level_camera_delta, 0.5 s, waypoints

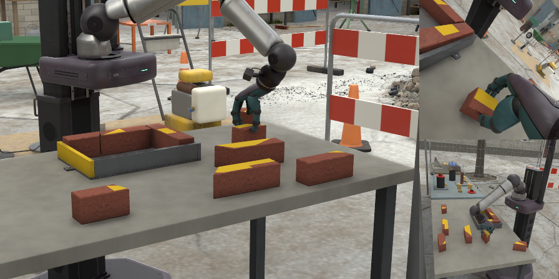R 107 468 1944, 0 100 0, -67 0 74, 42, tips 15 19 124, 24 76 125, 7 76 125, -10 41 58, -22 40 53. Base. Camera 1340, 0 25 97, 100 0 0

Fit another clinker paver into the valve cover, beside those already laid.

R461422493497551498485t503534490i498482496m499482494r500501498l500501499 B500500500
